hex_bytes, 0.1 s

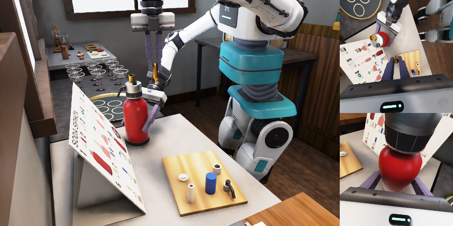R -147 479 854, -43 59 -68, -85 0 53, 93. L -53 229 802, 1 100 0, 99 -1 14, 16. Base. Camera 1295, -1 45 90, 100 2 0

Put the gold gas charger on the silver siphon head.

8008008008008008005A38D074C792808800771FFF800800800
